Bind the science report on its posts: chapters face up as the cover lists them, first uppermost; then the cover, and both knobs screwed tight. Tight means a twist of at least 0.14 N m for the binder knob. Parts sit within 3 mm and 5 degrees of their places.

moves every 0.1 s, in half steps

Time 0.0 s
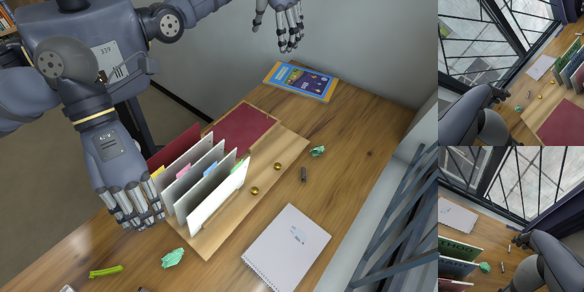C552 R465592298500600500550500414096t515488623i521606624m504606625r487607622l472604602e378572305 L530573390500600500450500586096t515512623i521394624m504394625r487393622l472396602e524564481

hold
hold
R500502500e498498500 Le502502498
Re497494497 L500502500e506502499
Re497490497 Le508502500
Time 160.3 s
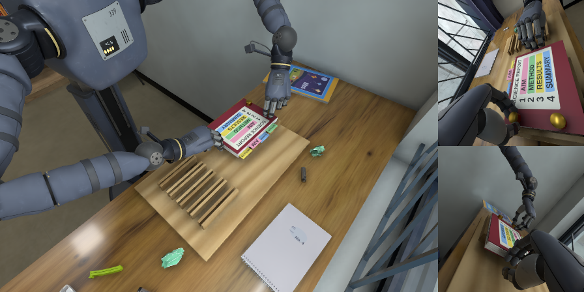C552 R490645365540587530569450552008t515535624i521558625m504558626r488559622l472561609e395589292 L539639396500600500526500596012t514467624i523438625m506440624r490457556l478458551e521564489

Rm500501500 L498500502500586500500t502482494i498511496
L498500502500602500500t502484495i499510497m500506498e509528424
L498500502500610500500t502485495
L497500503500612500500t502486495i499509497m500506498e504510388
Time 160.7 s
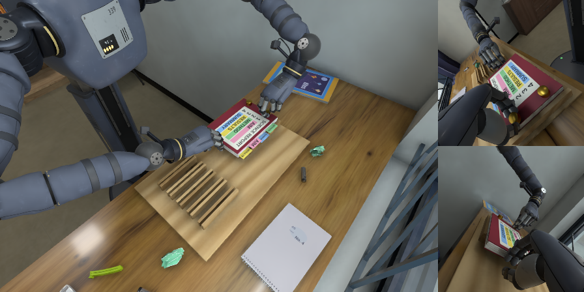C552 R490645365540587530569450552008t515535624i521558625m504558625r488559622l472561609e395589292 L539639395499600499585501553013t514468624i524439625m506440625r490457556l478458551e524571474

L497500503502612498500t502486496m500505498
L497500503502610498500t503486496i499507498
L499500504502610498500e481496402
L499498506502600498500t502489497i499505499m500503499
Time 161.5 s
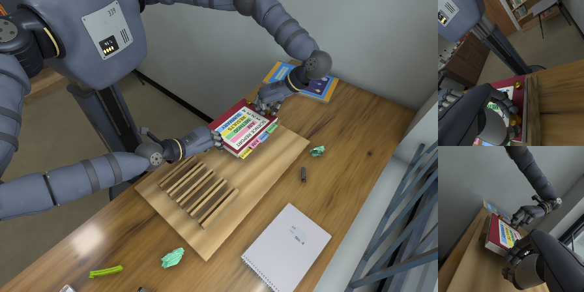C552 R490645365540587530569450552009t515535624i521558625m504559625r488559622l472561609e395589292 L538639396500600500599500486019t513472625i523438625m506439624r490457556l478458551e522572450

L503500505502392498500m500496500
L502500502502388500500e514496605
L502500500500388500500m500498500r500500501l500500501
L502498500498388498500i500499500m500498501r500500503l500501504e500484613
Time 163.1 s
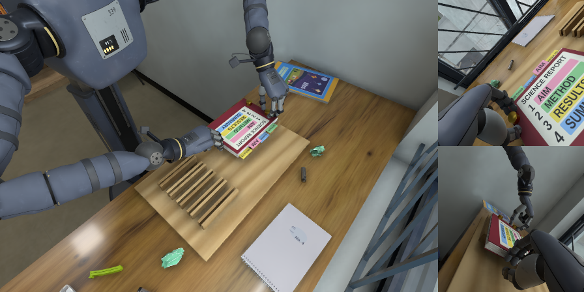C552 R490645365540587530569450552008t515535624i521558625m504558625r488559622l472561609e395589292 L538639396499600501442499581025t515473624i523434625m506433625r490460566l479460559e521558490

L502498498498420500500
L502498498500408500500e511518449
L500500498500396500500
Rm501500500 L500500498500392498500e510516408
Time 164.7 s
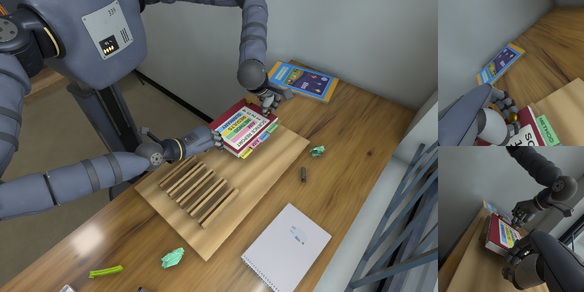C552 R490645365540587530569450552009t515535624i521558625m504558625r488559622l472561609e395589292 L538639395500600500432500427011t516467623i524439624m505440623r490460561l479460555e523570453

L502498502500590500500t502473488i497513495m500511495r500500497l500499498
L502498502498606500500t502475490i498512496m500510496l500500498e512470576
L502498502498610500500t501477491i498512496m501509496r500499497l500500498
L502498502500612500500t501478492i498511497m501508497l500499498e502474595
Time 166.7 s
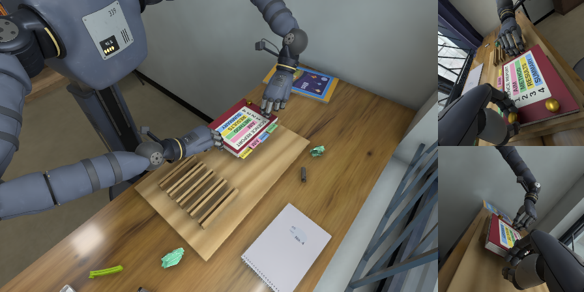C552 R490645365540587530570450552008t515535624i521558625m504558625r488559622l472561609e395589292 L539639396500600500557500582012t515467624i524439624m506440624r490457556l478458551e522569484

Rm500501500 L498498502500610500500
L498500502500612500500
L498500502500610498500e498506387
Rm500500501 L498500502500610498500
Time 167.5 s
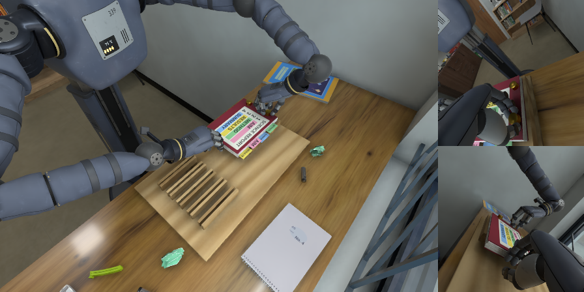C552 R490645365540587530569450552008t515535624i521558625m504558625r488559622l472561609e395589292 L538639395499600500593501463014t515469624i524439625m506440624r490457556l478458551e521572446

L499500504500448498500t499501500i500498500m500497500
L501500504500410498500t499502499i500496500m500496500e518500576
L501500504502394498500
L501500504502390498500i500499500e513494607
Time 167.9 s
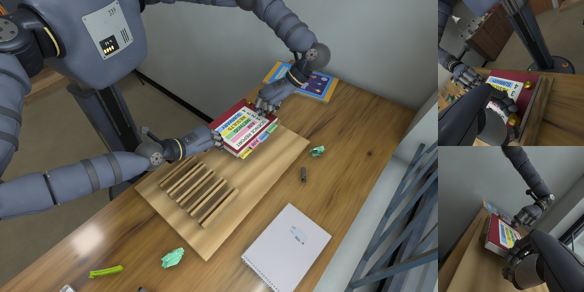C552 R490645365540587530569450552008t515535624i521558625m504558625r488559622l472561609e395589292 L538639396500600500597500525021t514472623i524436625m506436624r490457556l478458551e523572459

L502500502500388498500i500501500
L502498502500388500500i500501500m500499500r500500501l500500501e500484611
Rm499501500 L502498502498390500500t501501501i500499501m500498501r500500503l501502503
L502500502498394500500i500498501r500501503l500501503
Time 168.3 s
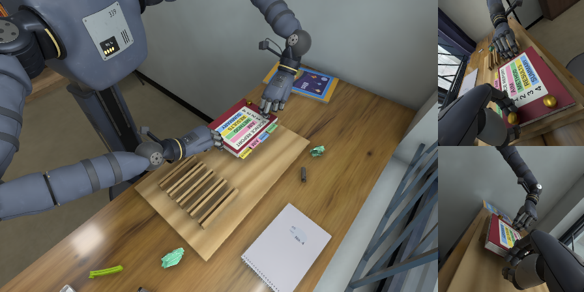C552 R490645365540587530569450552008t515535624i521558625m504558625r488559622l472561609e395589292 L538639396500600501549499587022t514473624i524435625m506435625r490458558l478459553e523569481

L500498500498410500500m501498501r500502507l501502505e491462559
Rm500501500 L498498500500426500500i500498500l500500503e494448529
L500500500500434498500r500501505l500500503
Rm501500500 L500502500500440500500l500500502e496440499
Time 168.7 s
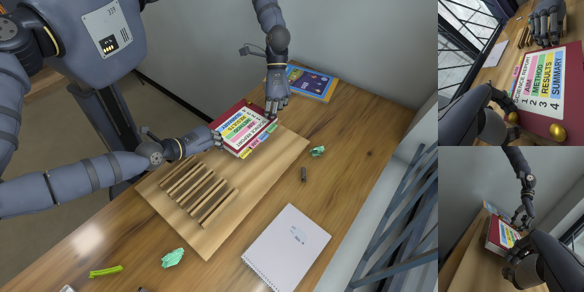C552 R490645365540587530569450552009t515535624i521558625m503559625r488559622l472561609e395589292 L538639396500600501496499600024t514473624i524433625m507434626r490460565l478460557e521560490

L498500502498446500500e497456497
L498500502500450500500e498484502
Rm500499500 L500500500500452502500e499512506
L502500500500448500500l501501501
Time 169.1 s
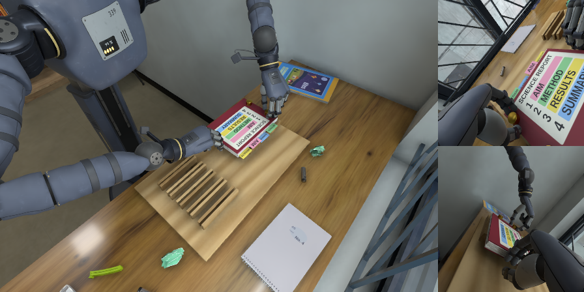C552 R490645365540587530569450552008t515535624i521558625m504558625r488559622l472561609e395589292 L538639396499600500461500592024t514473624i524433625m507433625r490460565l478460558e520555490

L500500500500436500500
L502500498500426500500
L502500498500416500500
L500500498500404500500
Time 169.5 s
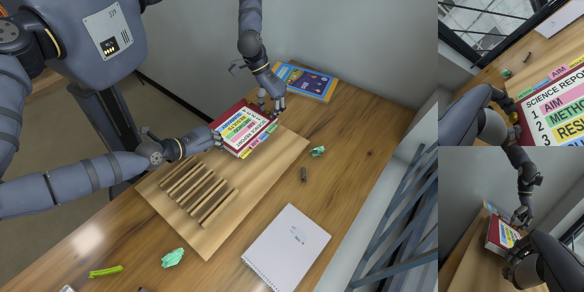C552 R490645365540587530569450552008t515535624i521558625m504558625r488559622l472561609e395589292 L538639396499600500417499556024t514473624i524433625m507433626r490460565l479461559e522561487

L500500498500396500500e513514423
Rm500501500 L500500498502392500500r500500501
L500500500502390500500
L498502500502390500500e498526405
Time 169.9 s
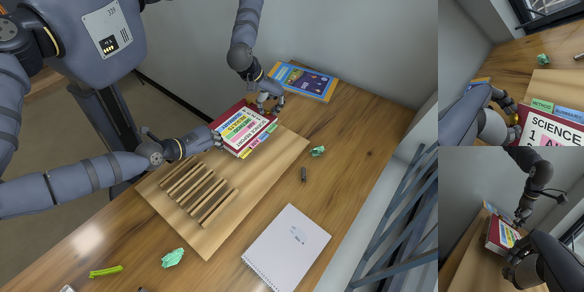C552 R490645365540587530569450552009t515535624i521558625m504559625r488559622l472561609e395589292 L539639396500600499402499480024t514473624i524433625m507433626r490460566l479461559e524566470

L498500500502390500500t501495500i500505500m500506500
L500500500502390500500e489526420
L498502502502412500500t501500500i500505500e489510436
L498500500502454500500t501493498i499502499m499502498r500500499
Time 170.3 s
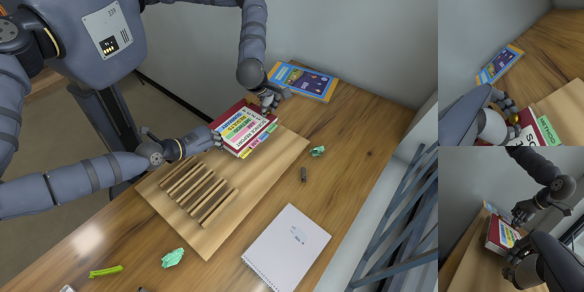C552 R490645365540587530569450552009t515535624i521558625m504559625r488559622l472561609e395589292 L538639396501600500437500423018t515471625i524438625m507439626r490460566l479461559e523570454

Lt502484495i499505498m499506497r500500497l500500498
Lt502480494i499507497m499508496l501500497
Lt503478492i499510496m500510495r500500497
Lt503476491i498511496m500510495r500500497l501499497
L502500500500520500500r500500497
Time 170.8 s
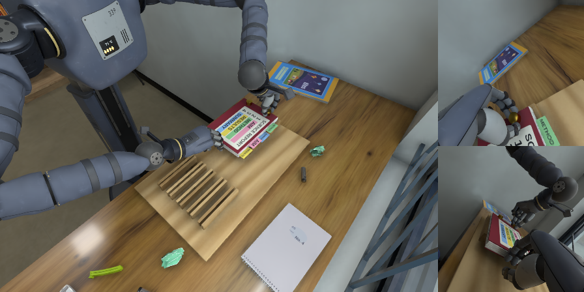C552 R490645365540587530569450552009t515535624i521558625m504559625r488559622l472561609e395589292 L538639396500600500438500421013t515468624i524439624m506440624r490460562l479461556e523570452

L502498500500562500500r500500497l500500498
L502498502500596500500t502483494i499508497m500506497r500500497l500500498e511470562
L502498502500608500500t501485495i499507498m500505498l500500498
L500498500498610502500t501483494i499508497r500499497l500499498e505468587
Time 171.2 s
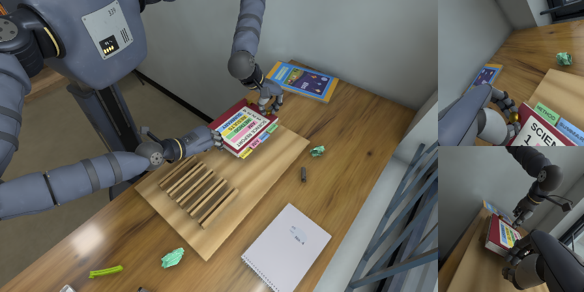C552 R490645365540587530569450552009t515535624i521558625m504559625r488559622l472561609e395589292 L539639396500600501405500470013t516468624i524438625m506441624r490460559l479460553e524565464

L500498500498610502500t501482494i498509497m499506498
L498498500498610500500t500484494l500499499
L498498500500610500500t500483494r500499499l500499499e489486586
L498498500500604500500t500482494i499511497m500507497
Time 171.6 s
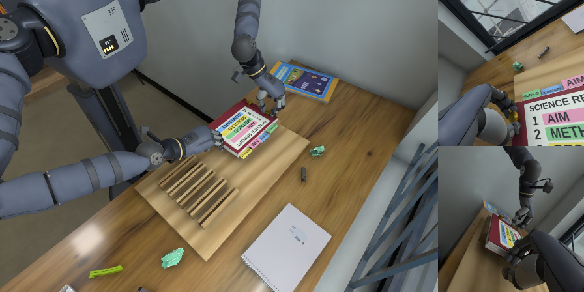C552 R490645365540587530569450552009t515535624i521558625m504559625r488559622l472561609e395589292 L539639396500600501413499549013t515467623i523438625m505440624r490459557l478459551e523561483

L498498500498590502500i499511496r500498499e489468543
L496500499498580502500
L498498500500570502500
Rm500500501 L498498500500558502500e498464489
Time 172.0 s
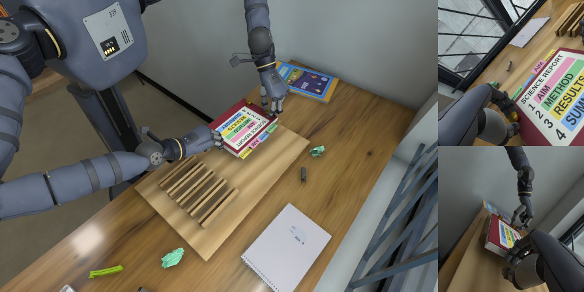C552 R490645365540587530569450552008t515535624i521558625m504558625r488559622l472561609e395589292 L539639396500600501456499590012t514467623i524438625m505440624r490457556l478459551e520554489

L498498500498548500500e501490496
L498498500498544500500t502486495i499509497m500506497r499499500e502526511
L498500500500546500500t501490497i499506498m501504498e501548515
L498500502500554500500
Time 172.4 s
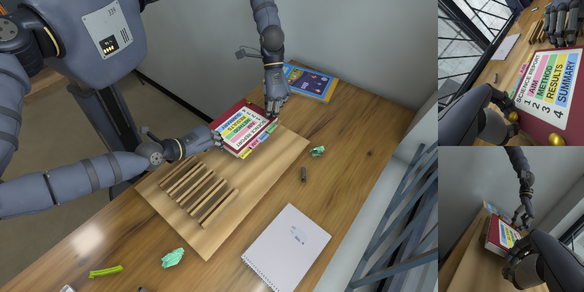C552 R490645365540587530569450552008t515535624i521558625m504558626r488559622l472561609e395589292 L539639396500600500489500599013t514467624i524438625m506440624r490457556l478459551e521557490

L498498502500562500500
Rm500501500 L498498502500566500500t502487496i499508498m500506498
L498498502500576500500t502483494i498510497m499508497
L496498501500592500500t502481493i498511496m499509496e509532441
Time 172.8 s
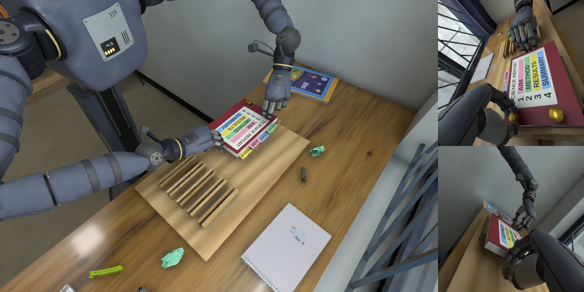C552 R490645365540587530569450552008t515535624i521558625m504558625r488559622l472561609e395589292 L539639396500600500537500593013t514467623i524438625m506439625r490457556l478459551e522568487

Rm500501500 L496500501500606500500t502482493
L498500502500612500500e507516395
Rm500501500 L497500503502612500500m500508497
L497498503502610498500t504480493
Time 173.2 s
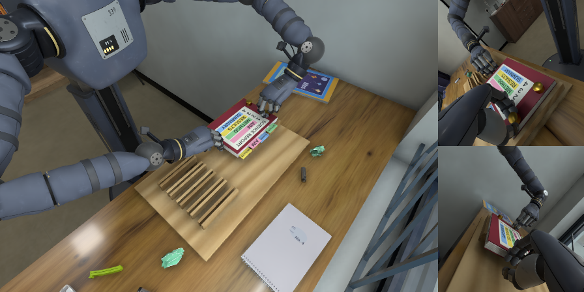C552 R490645365540587530569450552009t515535624i521558625m504559625r488559622l472561609e395589292 L539639395500600499592501539012t513467623i523439624m506440624r490457556l478459551e524572467

L497498503502610498500e487498393
L499498506502612498500
L499498506502588498500t502488496i499506498m500504498
Lt499499500i500501500m500501500
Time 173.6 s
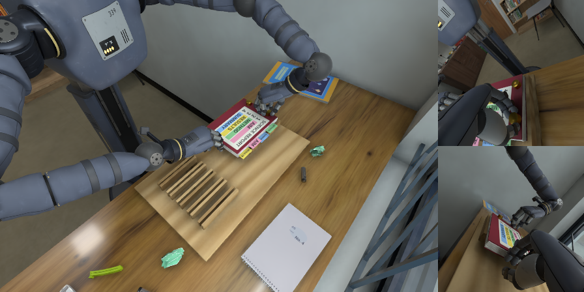C552 R490645365540587530569450552009t515535624i521558625m504559625r488559622l472561609e395589292 L538639395499600499594500466013t514468624i523439624m506441624r490457556l478459551e522572448

L501498506502486498500t499501500i500499500m500498500
L501498506502434498500t499502500i500497500m500496500e512498548
L501500504502402498500i500497500
L503500505502390498500i500498500e517496600
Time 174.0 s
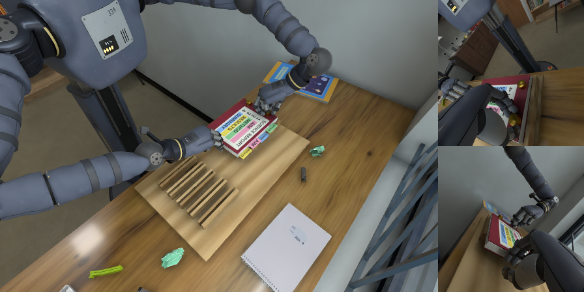C552 R490645365540587530569450552008t515535624i521558625m504558625r488559622l472561609e395589292 L538639396500600500600500502019t512472624i523436624m506438624r490457556l478459551e523573456

L502500502500390498500i500501500m500499500
L502498500500390500500i500501500e504488611
L502498502500388500500t500501500m500499500
L502498502500388500500m500498500r500501501l500500501
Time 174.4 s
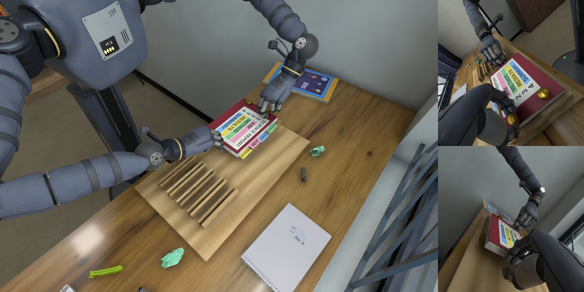C552 R490645365540587530569450552008t515535624i521558625m504558625r488559622l472561609e395589292 L538639396500600501568500573020t513471624i523437624m506436624r490457556l478459551e523571478

L502498500498396500500e488468581
Rm500500501 L500500500498414500500r500500501
L500500498500430498500e492446525
L500500498500436498500
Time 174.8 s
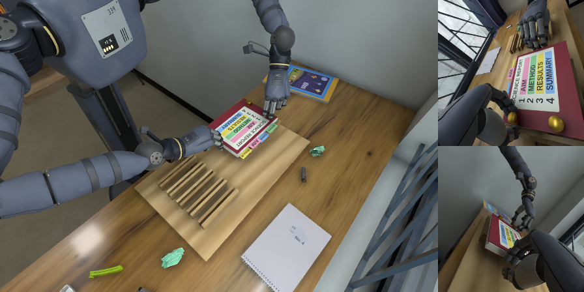C552 R490645365540587530569450552008t515535624i521558625m504558626r488559622l472561609e395589292 L538639396500600501510499600021t513472624i523436625m506435624r490457557l478459552e521563490

L500498500500442500500
L500498502500448502500e497462495
L498500502500450502500e499496506
Rm500500499 L500500500500450500500
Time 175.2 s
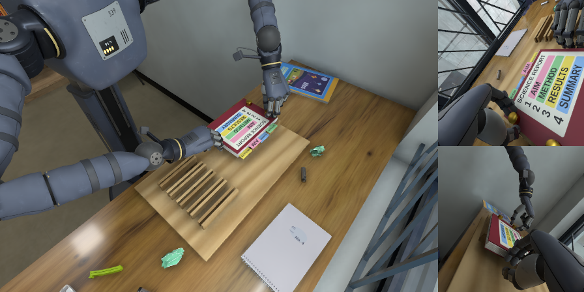C552 R490645365540587530569450552008t515535624i521558625m504558626r488559622l472561609e395589292 L538639396499600501471499596021t513472624i523436625m506435624r490457557l478458552e520555490

L502502500500442500500
L502500500500432498500
L502498498500422498500
Rm500501501 L502498498500410500500
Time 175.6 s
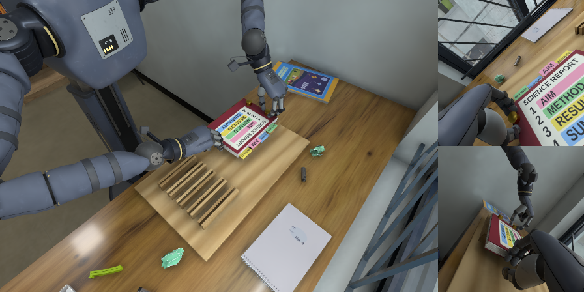C552 R490645365540587530569450552008t515535624i521558625m504558625r488559622l472561609e395589292 L538639396499600501429499571022t513472624i523436625m506435624r490457557l478458552e521561489

L502500500500400500500e512522437
L502500500500394498500
L500500498500390498500e508514406
L498502500502390500500t501500500r500501501l500501501
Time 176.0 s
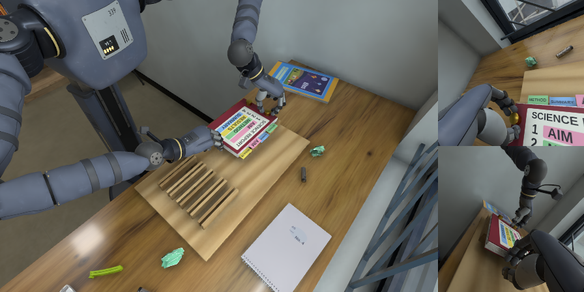C552 R490645365540587530569450552008t515535624i521558625m504558625r488559622l472561609e395589292 L539639396500600499400500502021t513472624i523437624m506435624r490457557l478458552e524565473

Rm500501500 L500500500502390500500t502498501i500500501m501500501r500503509l501502508
L500500502502390500500t502496501i500502501m501503501e491526412
L498502502502394502500t502500501i500503501l501501505e487510417
L498502500502428502500t502497499i500501500m500502500e490496443
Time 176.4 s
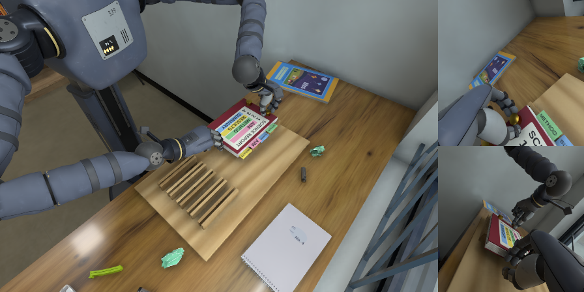C552 R490645365540587530570450552008t515535624i521558625m504558625r488559622l472561609e395589292 L538639396500600500429500430019t514472625i523438626m507437625r490460566l479461559e523570455

L500500500502470500500t502492498i500501499m500501499
Lt501486496i500504498m499503498r500500497l500500497
Lt501486496i499505498m499504498l501500497
Lt501484495i499508497m500505498r500500497
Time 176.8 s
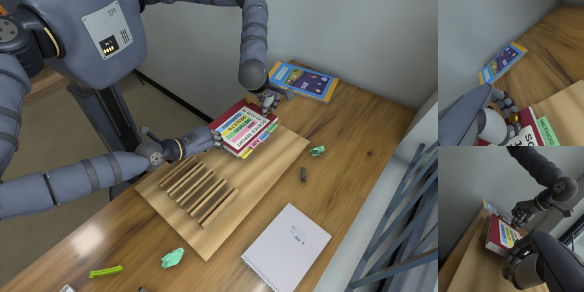C552 R490645365540587530569450552009t515535624i521558625m504559625r488559622l472561609e395589292 L538639396500600500438500421014t515468624i524438625m506439624r490460563l479461557e523569452

L500500500500502500500t502480493i498510496m500506497r500500497l501499497
L502498500500536500500t503477491i498511496m500507497
L502498500498580502500t503476491i498512496r500500497l500500498
L502498502498604502500t503475490i498513495m500509496r500499497l500500498e513468572
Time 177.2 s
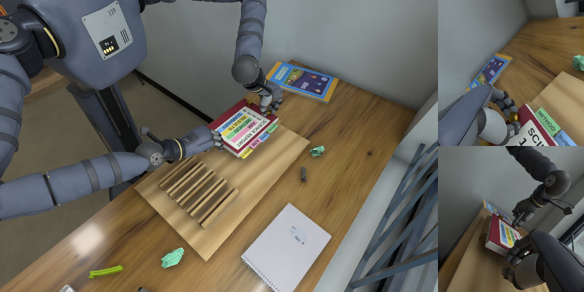C552 R490645365540587530569450552009t515535624i521558625m504559625r488559622l472561609e395589292 L539639396499600500414499449012t516467624i524438625m506440624r490460560l479460554e524567457

L500498502500608500500l500500498
L500498502500610500500t501479492i498512496m500507497r500499498l500499498e503470587
L500498500498612500500r500499498
L498498500498612500500t500480492m499506497l500499499
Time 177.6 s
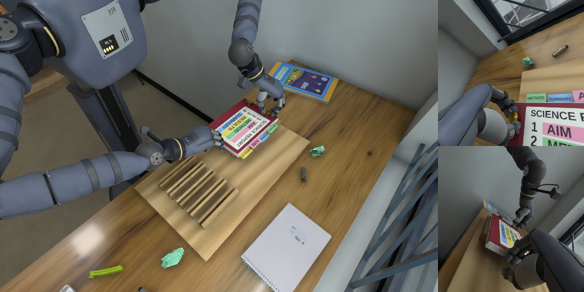C552 R490645365540587530569450552009t515535624i521558625m504559625r488559622l472561609e396589292 L539639396500600500404500528012t516467624i524438625m506440624r490459557l478459552e524561475

L498498500500610500500t500481493i498511496r500499499l500499499e488486581
L498498500500598500500e488474563
L498498500500586502500e490464535
L498498500500578502500t500481493r500499499e494458511
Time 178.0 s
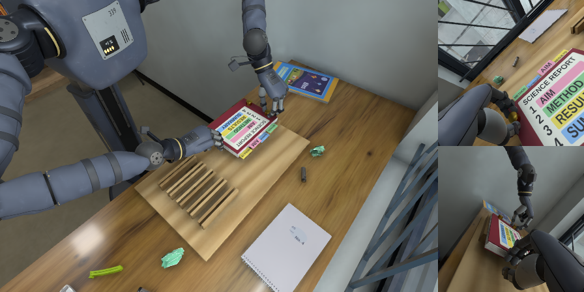C552 R490645365540587530569450552009t515535624i521558625m504559625r488559622l472561609e395589292 L538639396500600501444499583012t516467624i523438625m505440623r490458557l478458551e521557488

L498498500498564502500
Rm500499500 L498498500498552500500
L500498498498546500500e500500498
L500498498500546500500e502530511
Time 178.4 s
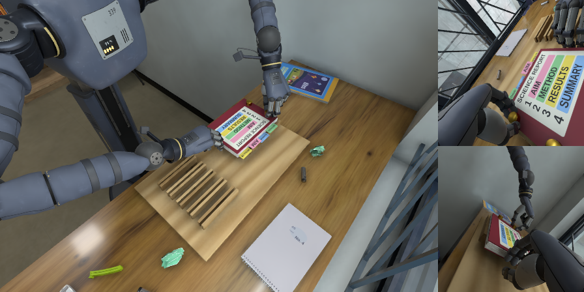C552 R490645365540587530569450552008t515535624i521558625m504558625r488559622l472561609e395589292 L538639396500600500479500598012t515466624i523438625m505440624r490457556l478458551e521552488

L500498500500548500500e502556517
L500498502500554500500t500480493i498512497m501508497
L498498502500562500500
L498498500498568500500
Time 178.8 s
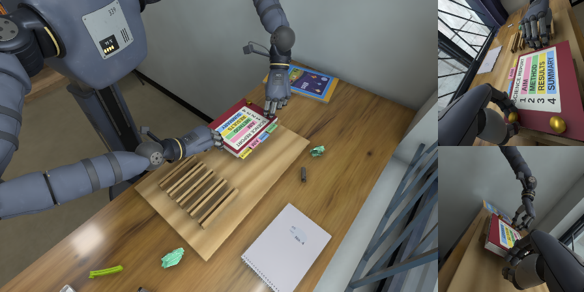C552 R490645365540587530569450552008t515535624i521558625m504558625r488559622l472561609e395589292 L539639396499600500520500598013t515467624i523438625m506439624r490457556l478458551e521563489

Rm500501500 L498500500500582500500t500485495i499508498m500505498r499499499
L498500502500598498500t500487496i499507498m500504498e512530429
L498500502500608500500t500488496
L498500502500610500500m500504498e504514397
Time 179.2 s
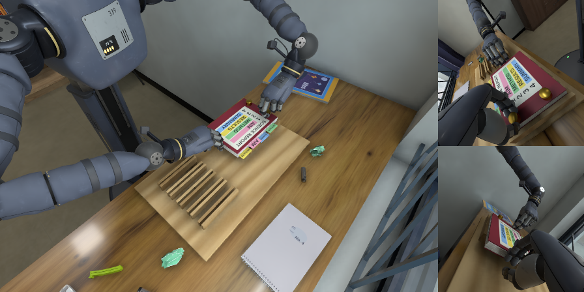C552 R490645365540587530569450552008t515535624i521558625m504558625r488559622l472561609e395589292 L539639396499600500580501561013t514467624i523438625m506439624r490457555l478458551e523571476

L498498502500612500500t500488496
L497498503500612498500t500487496
Rm500501501 L497498503500612498500e486498395
L497498503500610498500
